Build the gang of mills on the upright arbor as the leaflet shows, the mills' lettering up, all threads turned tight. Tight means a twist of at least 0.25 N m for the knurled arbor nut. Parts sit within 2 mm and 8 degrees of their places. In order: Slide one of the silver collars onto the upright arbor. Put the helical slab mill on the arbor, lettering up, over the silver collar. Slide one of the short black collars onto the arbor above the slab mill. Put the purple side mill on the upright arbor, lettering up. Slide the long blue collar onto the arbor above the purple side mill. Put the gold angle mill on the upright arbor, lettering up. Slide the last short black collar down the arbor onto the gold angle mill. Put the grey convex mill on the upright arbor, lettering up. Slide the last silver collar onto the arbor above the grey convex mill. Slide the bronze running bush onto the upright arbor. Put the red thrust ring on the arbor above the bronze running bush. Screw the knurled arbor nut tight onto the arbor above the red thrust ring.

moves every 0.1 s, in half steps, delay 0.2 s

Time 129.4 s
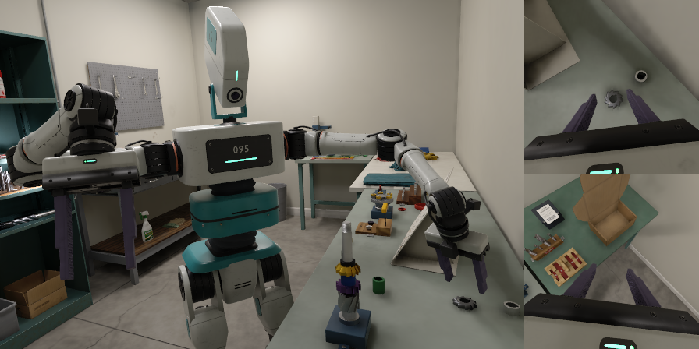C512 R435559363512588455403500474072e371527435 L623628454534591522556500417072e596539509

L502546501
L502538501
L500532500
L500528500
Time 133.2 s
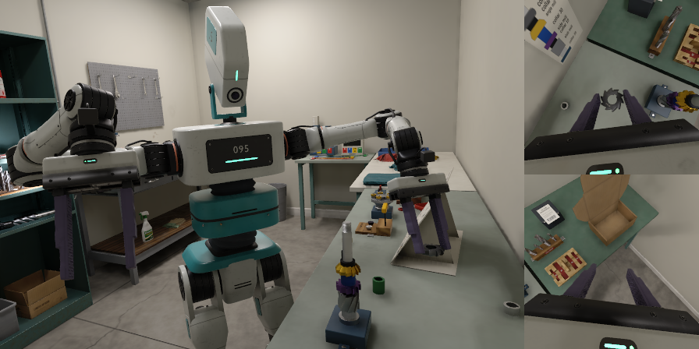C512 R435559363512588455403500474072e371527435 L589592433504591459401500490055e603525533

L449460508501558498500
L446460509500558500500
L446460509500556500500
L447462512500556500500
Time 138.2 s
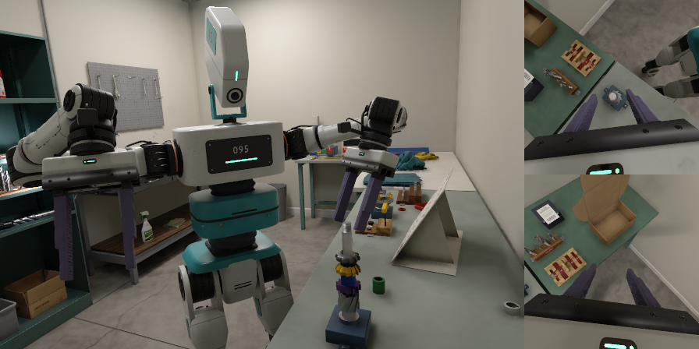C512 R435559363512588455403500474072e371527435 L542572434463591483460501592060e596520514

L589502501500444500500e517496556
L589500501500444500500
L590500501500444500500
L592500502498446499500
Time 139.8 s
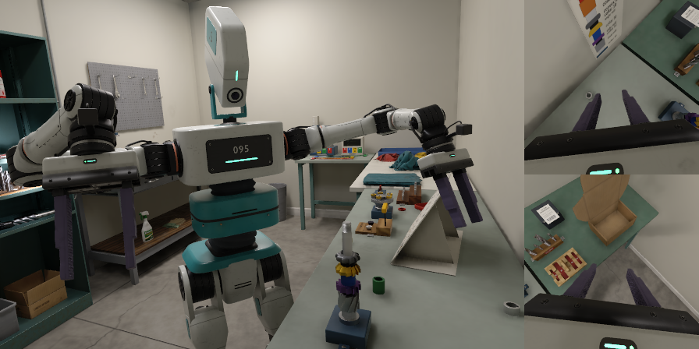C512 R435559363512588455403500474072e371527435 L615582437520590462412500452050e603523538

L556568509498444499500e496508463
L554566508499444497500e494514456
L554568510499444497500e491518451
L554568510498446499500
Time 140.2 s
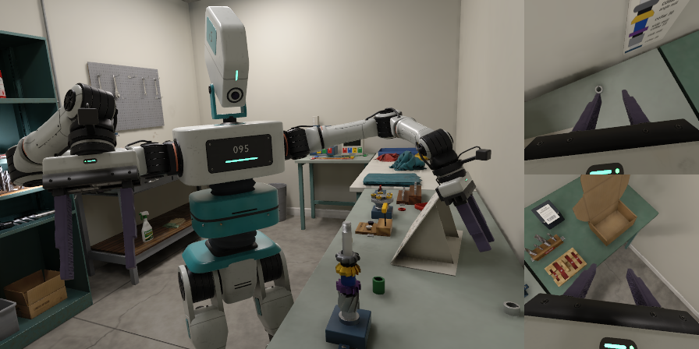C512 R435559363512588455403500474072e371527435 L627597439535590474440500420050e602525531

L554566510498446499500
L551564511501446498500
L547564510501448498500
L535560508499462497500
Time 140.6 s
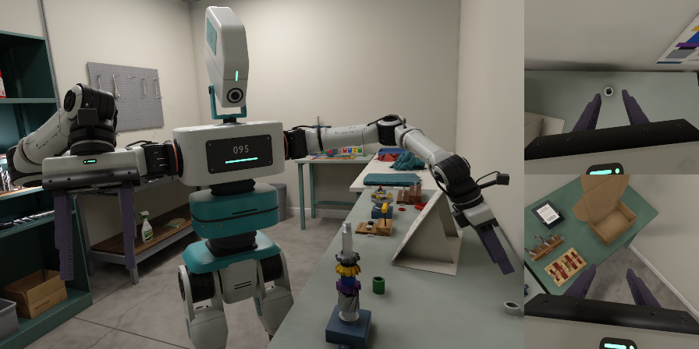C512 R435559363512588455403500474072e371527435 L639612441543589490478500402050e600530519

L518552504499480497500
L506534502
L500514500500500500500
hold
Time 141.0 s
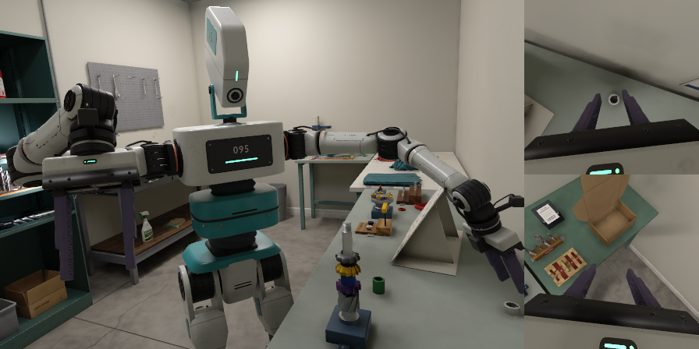C512 R435559363512588455403500474072e371527435 L647625443546589503507500400050e596539508

hold
L501522498
L503544497
L503546497
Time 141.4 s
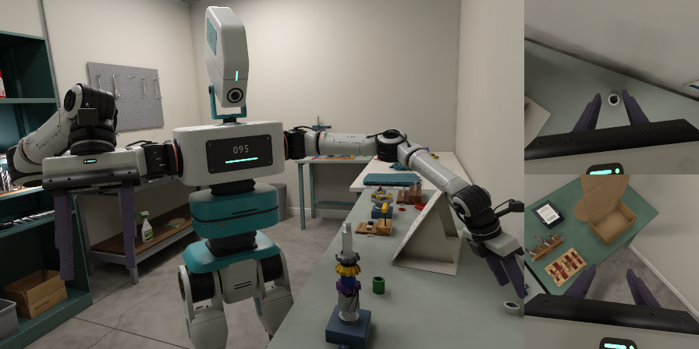C512 R435559363512588455403500474072e371527435 L647627443545589503507500400050e595540508

L503536499
L498532499
L497528501
L500516500
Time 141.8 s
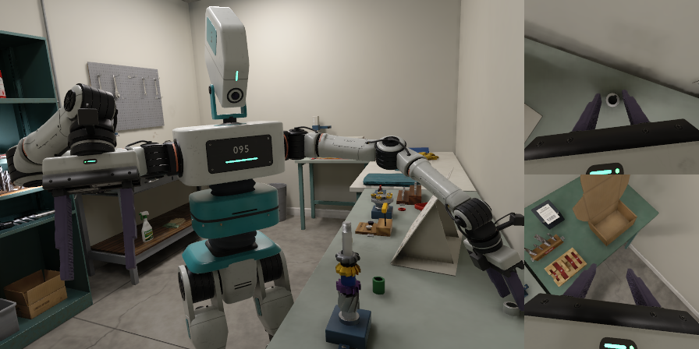C512 R435559363512588455403500474072e371527435 L648636442545589503507500400050e593545505

hold
L500500500
hold
L500500500500500500460
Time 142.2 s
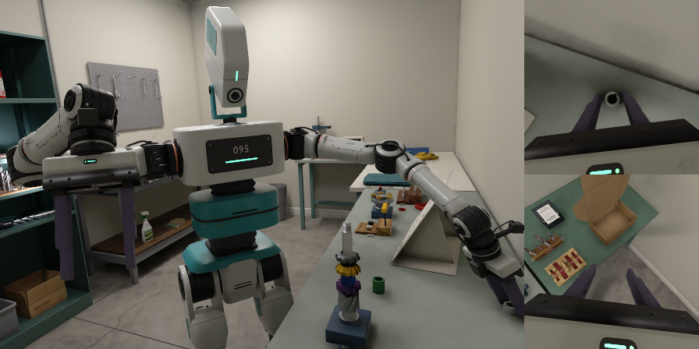C512 R435559363512588455403500474072e371527435 L647640443546589503507500400050e592548504

L500500500500500500460
L500500500500500500460
L500500500500500500460
L500500500500500500490
L500500500500500500490
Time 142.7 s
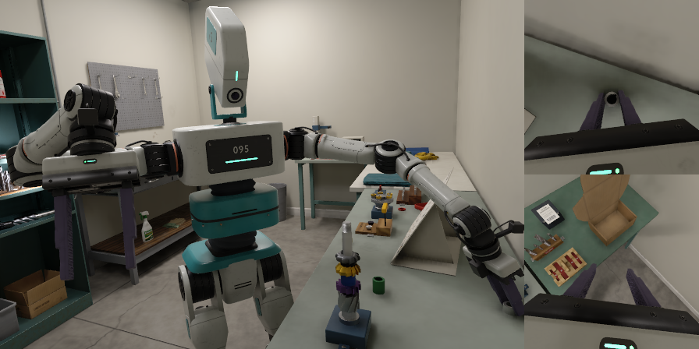C512 R435559363512588455403500474072e371527435 L647640443546589503507500400033e592548504

L500496500500500500490
L498474499
L494450498500506500500
L476442496500524500500
Re500498500 L455446495500544500500e531446557
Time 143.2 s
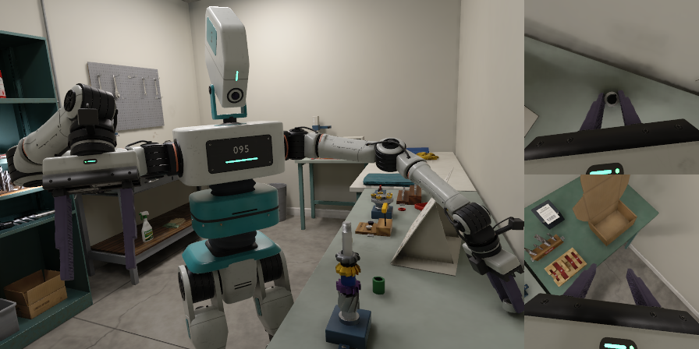C512 R435559363512588455403500474072e371527435 L647636442546589503506500400033e593546505

L443450493500552500500
L437452491501554503500
L436454491501556503500
L436454491502556501500
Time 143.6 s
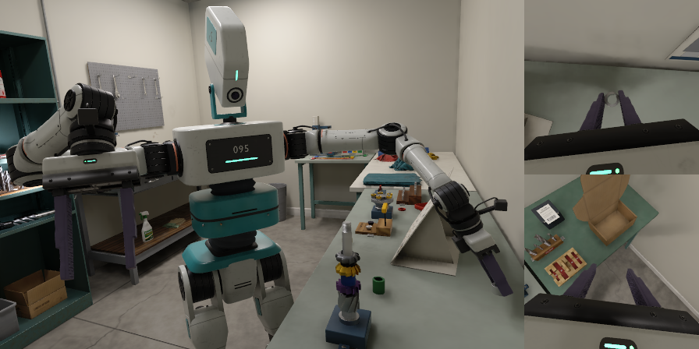C512 R435559363512588455403500474072e371527435 L637624441545589488474500403033e599535516

L438454489500556500500
L438456489499556502500
L438456489501556503500
L438454489500556500500e503482535
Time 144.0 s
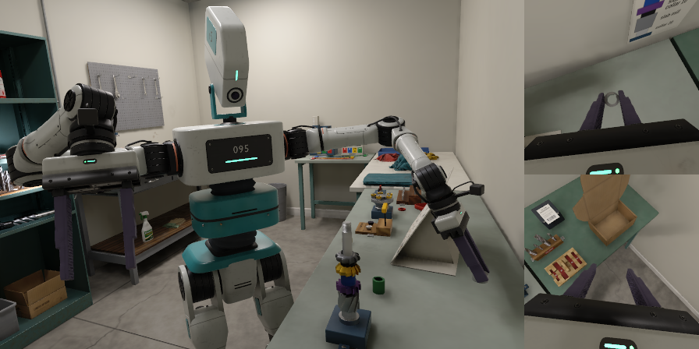C512 R435559363512588455403500474072e371527435 L623614439535589471436500423033e603531529

L439454488500556500500e502486526
L438454489500556500500e501492522
L437454491500556500500
L437454493500556500500
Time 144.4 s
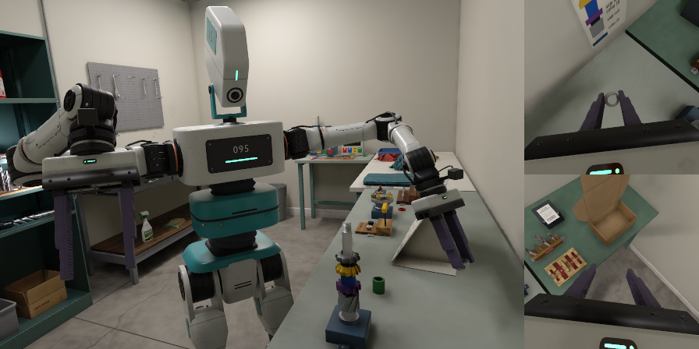C512 R435559363512588455403500474072e371527435 L609604437520589459410500457033e604528537

L434456494502558501500
L434456496502558501500
L433454498500556500500
L432454500500556500500
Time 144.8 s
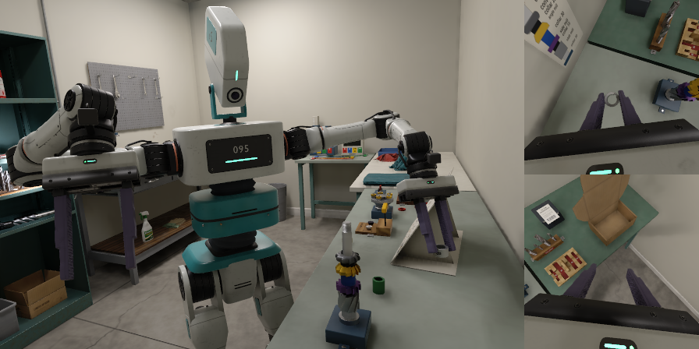C512 R435559363512588455403500474072e371527435 L595594435501589455400500499033e604526540

L432454502500556500500
L432454502500556500500e496484482
L431454504502556501500e494480475
L432456507502556501500e493484466
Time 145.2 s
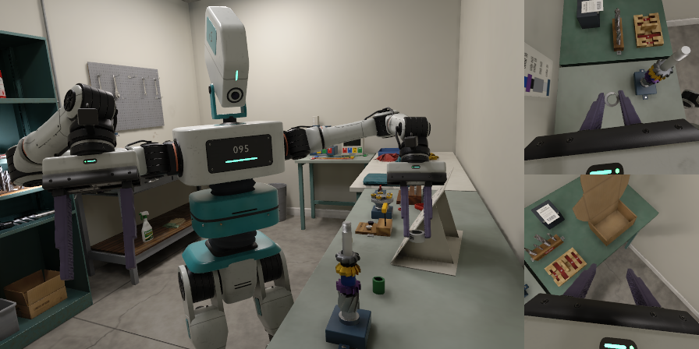C512 R435559363512588455403500474072e371527435 L580583435482589458408501540033e603525539

L432454507500558500500e491486463
L432456507500556500500e490486461
L434456507499554502500e487482458
L440460507500550500500
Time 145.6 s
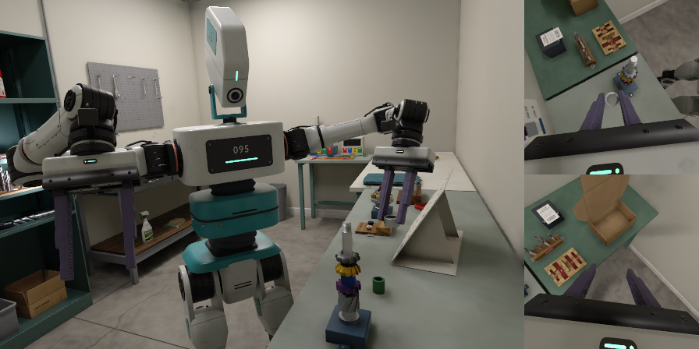C512 R435559363512588455403500474072e371527435 L565573437466589470434500575033e602521532

L454468505500540500500
L468478506500528500500
L484488503499514502500
L496496501
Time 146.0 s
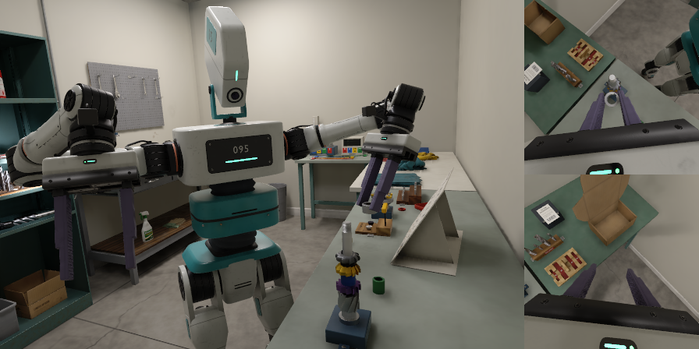C512 R435559363512588455403500474072e371527435 L553565438458589483463500593033e599517523

hold
L500500500500500500500
L496500499
L478502490
L457506483
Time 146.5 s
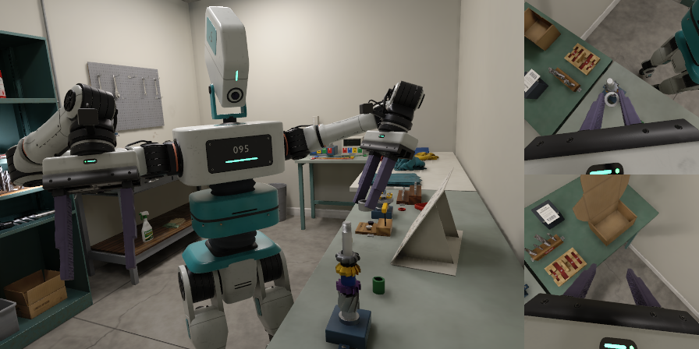C512 R435559363512588455403500474072e371527435 L552564439457589484466500594033e598517521

L448508480
L450510481
L466518488500500500500
L483526494
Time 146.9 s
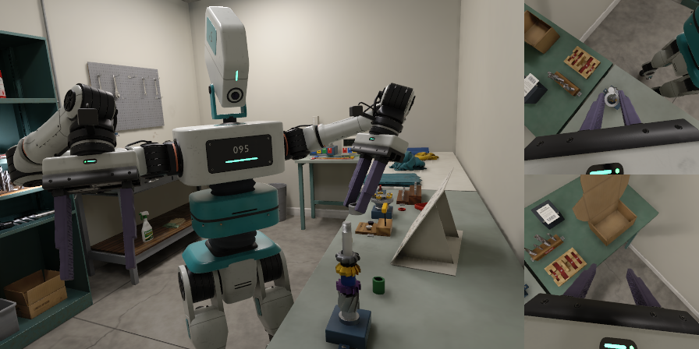C512 R435559363512588455403500474072e371527435 L544566436457589485466500594033e596517516

L494530498
L500532500
L502534501e503506503
L502536501
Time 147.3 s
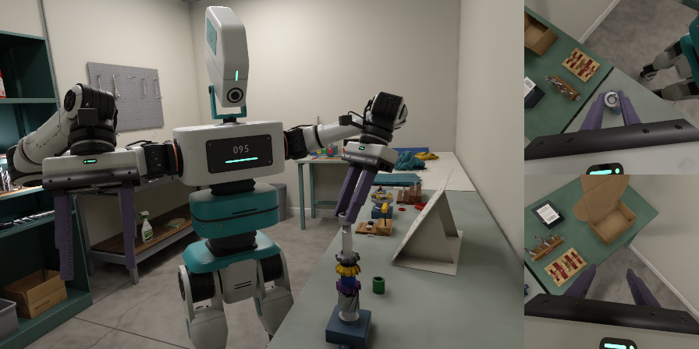C512 R435559363512588455403500474072e371527435 L539571434457589485467500594033e595518513

L500544500
L500554500
L500550500
L500538500
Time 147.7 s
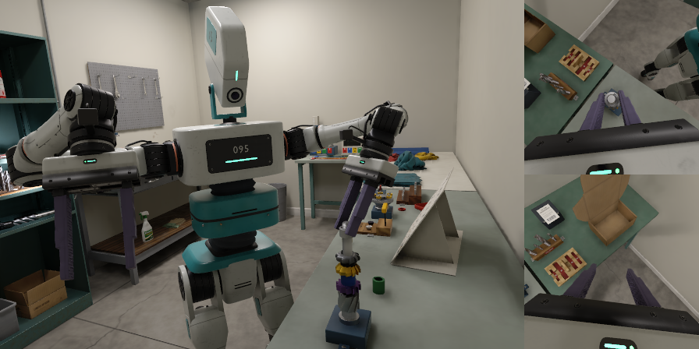C512 R435559363512588455403500474072e371527435 L539579434457589485466500594033e596521514

L500526500
L500518500
L500508500
hold
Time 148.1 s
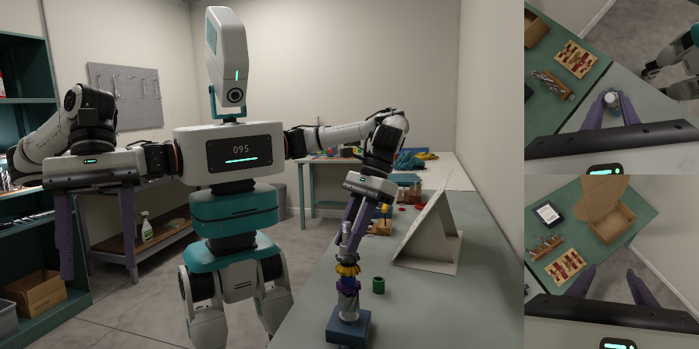C512 R435559363512588455403500474072e371527435 L539588434457589485467500594033e597524513

hold
L500504500500500500515
hold
hold
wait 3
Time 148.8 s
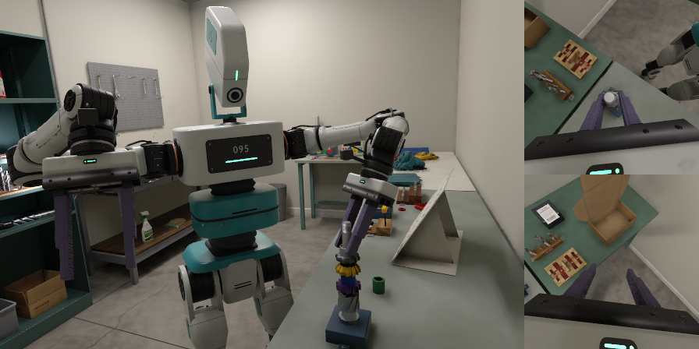C512 R435559363512588455403500474072e371527435 L539589434457589485467500594041e597525513

L500486500
L500462500
R496500501500506500486 L502434501
R487502502498518499500 L502414501e492460504
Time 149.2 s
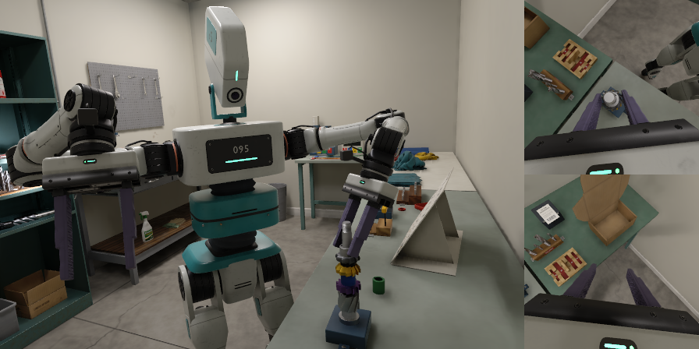C512 R435559363512588455403500474072e371527435 L539589434457589485467500594048e597525513

R478504501498532499500 L517418499500486500500
R468504502498544499500 L544438500500466500500
R465504503497550501500 L565462501500452500500
R465504505496552501500 L574480500500448500500
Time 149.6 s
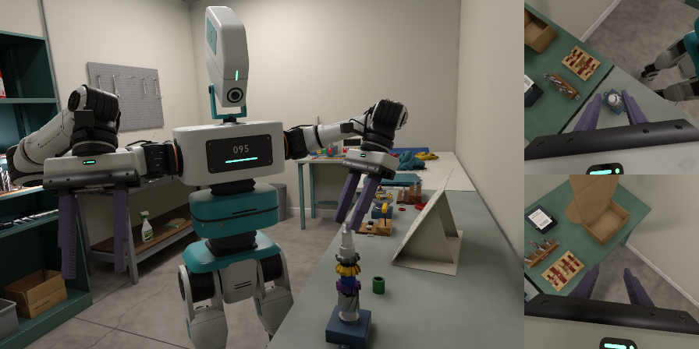C512 R432560363506588453401500487058e371527435 L541572434458589483462500593048e596518515

R463506504496552501500 L577490499500446500500
R463508504497552501500 L577490499500444500500
R462506506497554503500 L578490501500444500500
R461504508497554503500 L580490502500444500500
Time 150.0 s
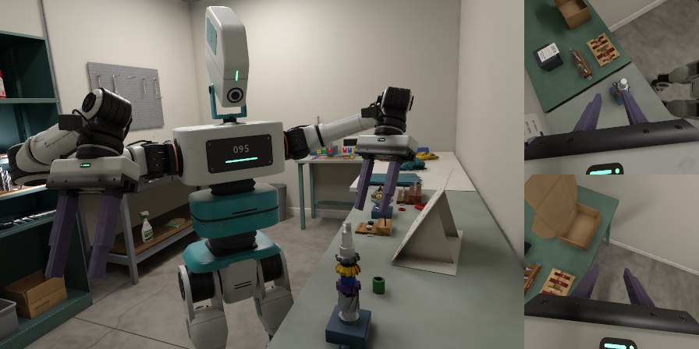C512 R424561364487587452403500526058e372526434 L556566434467589468430500572048e600516527

R463504509497552503500 L579490504500444500500e503494535
R463506509497552503500e522482491 L577492503500444500500e502494530
R463506509499552504500e522470493 L579490504500446500500e500494523
R465504509499552502500e523466495 L580490506500446500500
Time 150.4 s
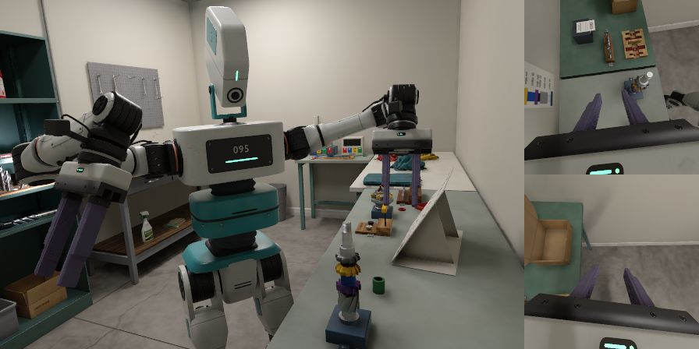C512 R416562365467585459422500562058e377526431 L574564434483589457407500536048e601516536

R467506510497552501500e523472495 L580490506498444499500
R467504510497550503500e523474495 L578490506499444497500
R473504510499542504500e522474497 L576490507501446498500
R480504508499530502500e518478498 L574492506500448500500
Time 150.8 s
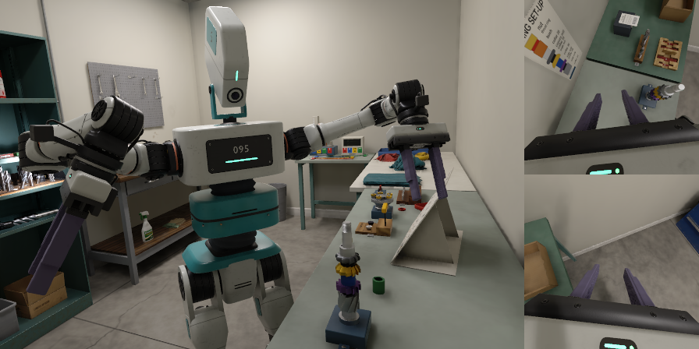C512 R408563367452584474452500588058e382519430 L591562435502588453400500495048e601515540

R488502504499518502500e511486499 L565492507500454500500
R496500501500508500500 L549492506501466498500
L528496503501480498500
L510498501500490500500
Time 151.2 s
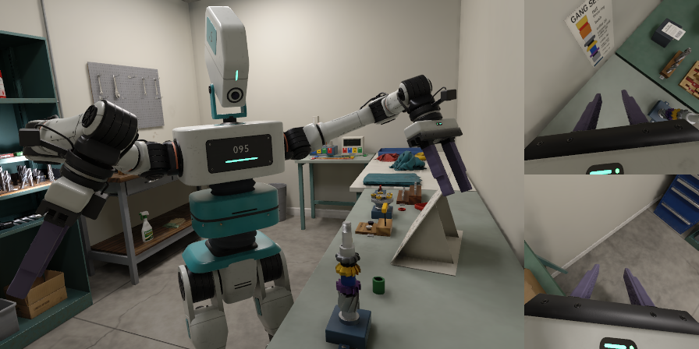C512 R403564369445583486475500597058e385515430 L607560437520588458410500457048e601513539

L502500501
hold
hold
hold
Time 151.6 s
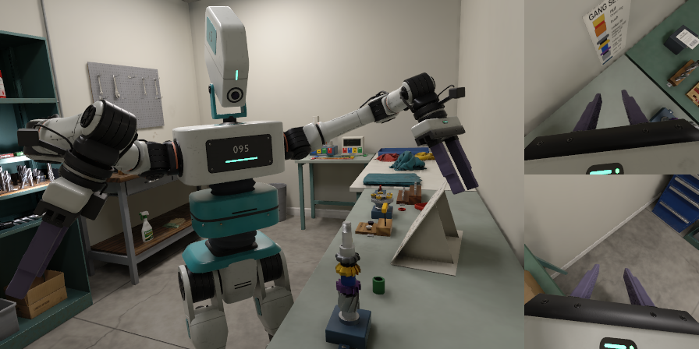C512 R403564369446583487476500597058e386515430 L611559437524588460414500448048e600512538

hold
R497500501
hold
R500500500
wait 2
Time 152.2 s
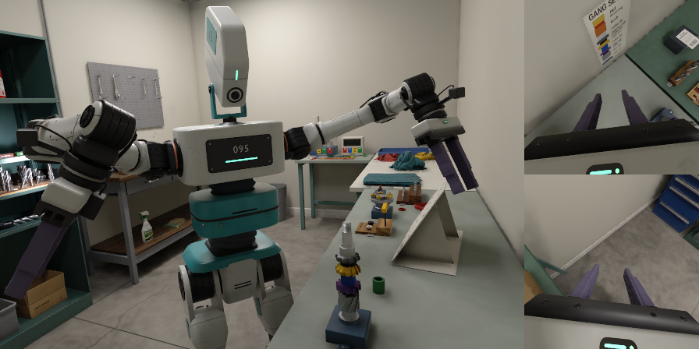C512 R403564369446583487476500597058e385515430 L611559437524588460414500448048e600512538

hold
B499500503
B497500509
B495500516
B493500522
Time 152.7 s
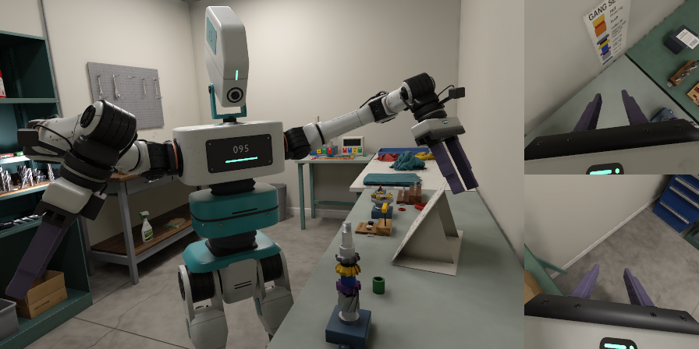C512 R403564369446583487476500597058e386515430 L611559438524589460414500448048e600512539

B491500528
R502500501 L501500503 B489500534
B488499540
B486499546
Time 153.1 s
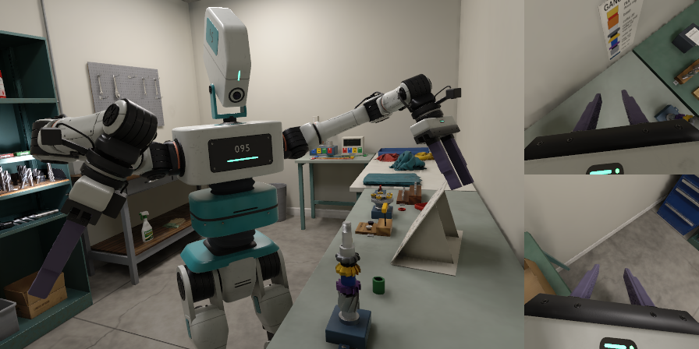C512 R413564368447583483469500595058e391515427 L616559450527589462418500443048e598512550

R501500498 B484499551
B483499556
B482499561
B480499565
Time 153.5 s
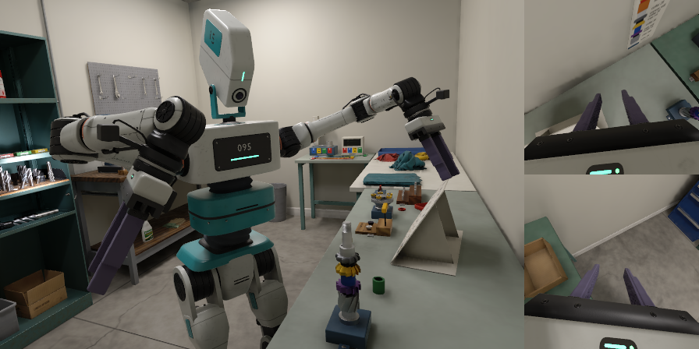C512 R434564367449583476457500590058e404515423 L623559477532588466427500432048e592512574

R500500500 L500500503 B478499569
B477499572
B477498575
R500500500500498500500 B476498578
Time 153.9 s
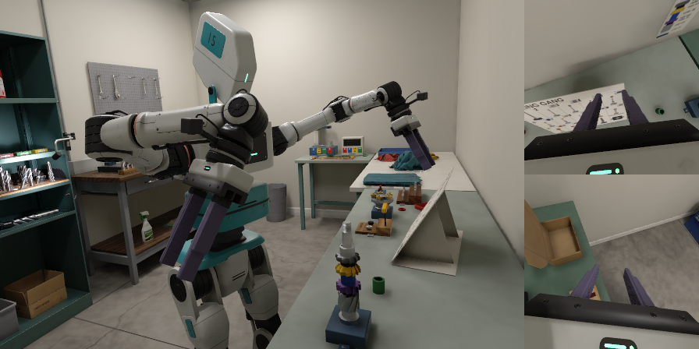C512 R463564372455583467440500580058e423515421 L627560517538588473441500419048e577512606

B476498580
B475498582
B474498583
R500500500 B474498583
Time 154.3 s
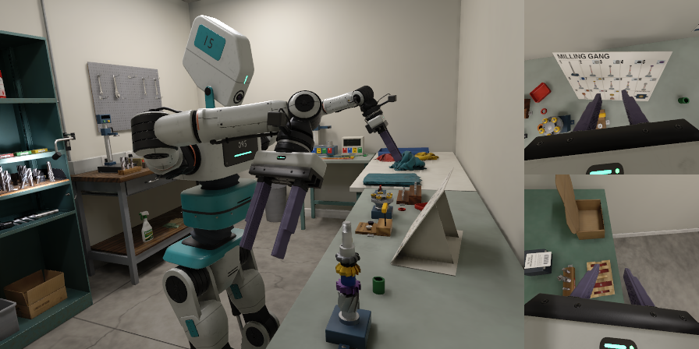C512 R496564385464583457422499563058e445515423 L620559565543588482462500407048e551512639

B475498583
B475498583
B475498583
B475498581
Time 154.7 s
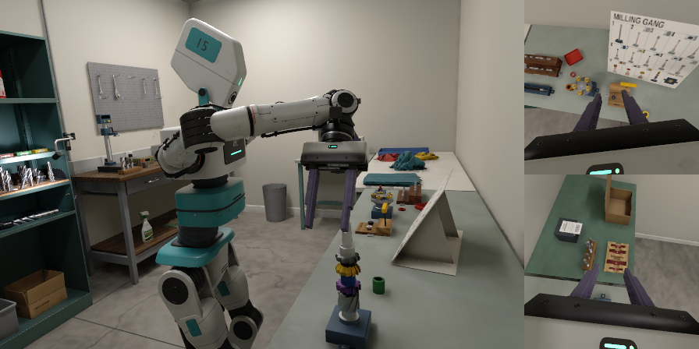C512 R527564407477583449409499541058e468515431 L601559613546588494487500401048e516512667

B475498579
B476499577
B477499574
B478498571
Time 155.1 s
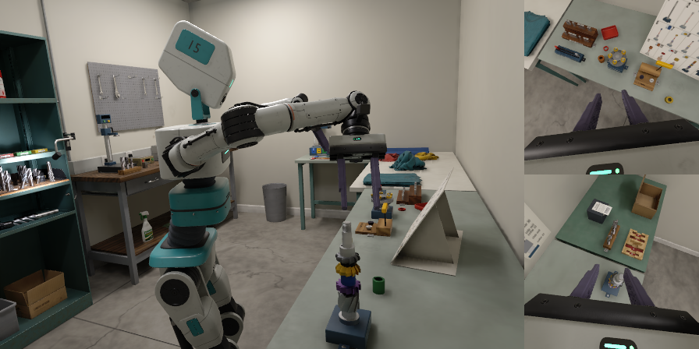C512 R551564435490583445401499517058e488515444 L572559653546588506512500401048e475512684

B479498567
B481499563
B482499558
L502500500 B484499554
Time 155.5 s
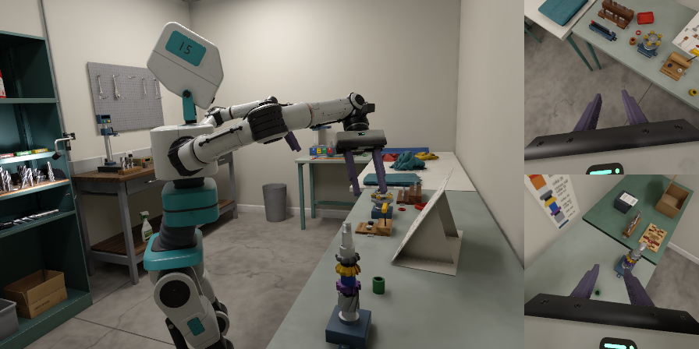C512 R565564465502583444400499495058e502515460 L538559682544588516534500406048e437512691

B485499549
R501500498 L502500499 B487500543
R501500498 B489500537
B490500531
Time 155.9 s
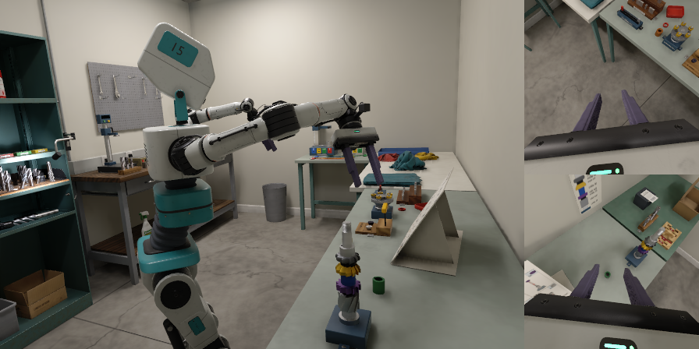C512 R572564489512583445402499478058e511515473 L508559698541588523549500413048e407512690

R501502498 L501500498 B492500526
L501500498 B494500519
L503500499 B496500513
R501502498500502500500 B498500506
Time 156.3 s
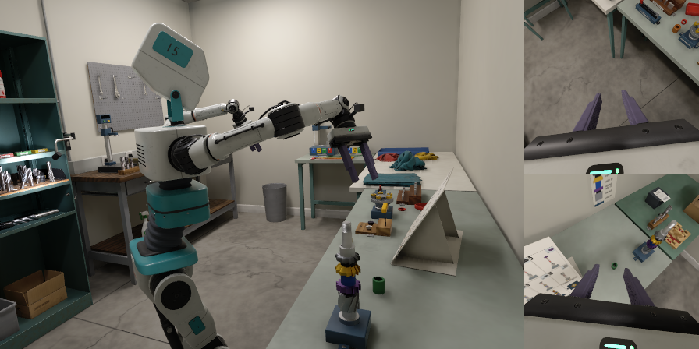C512 R573564503517583447405500468058e514515482 L490559706538588527558500418048e390512688

B502500504
B510500507
L502502501 B520500514
B529500521
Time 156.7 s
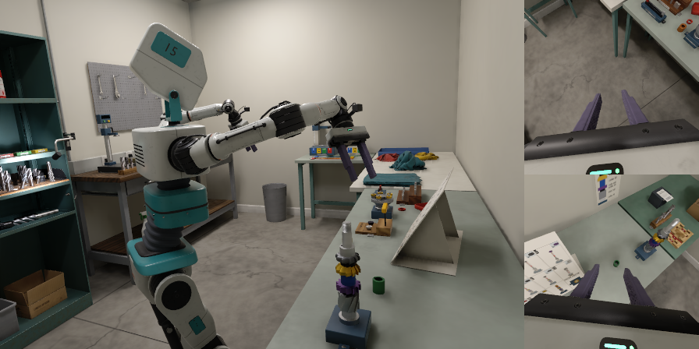C512 R574564507519583447406500467058e515515484 L485559707537588528560500420048e386512687

L503504504500500500500 B538501528
R501500503 B546502534
L499502502 B552502539
B558502543
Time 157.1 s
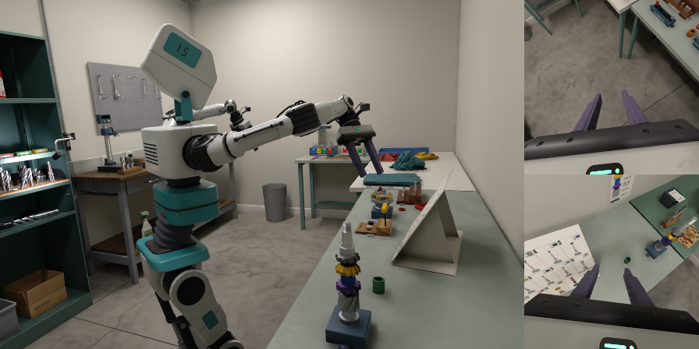C512 R587564523522583448408500461058e530515497 L486559718536588530565500424048e388512691

L499500502 B562502546
R502500501 B565503548
B567503550
B568503550
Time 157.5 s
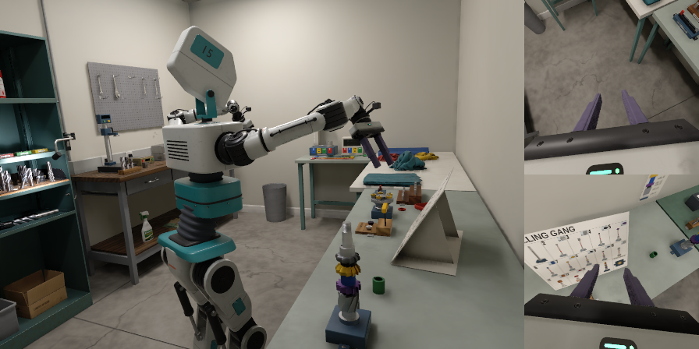C512 R611564561528583452414500449058e557515527 L485559740532588535574500433048e392512701

R499500502 B567503549
B564503547
B559503545
B554503541
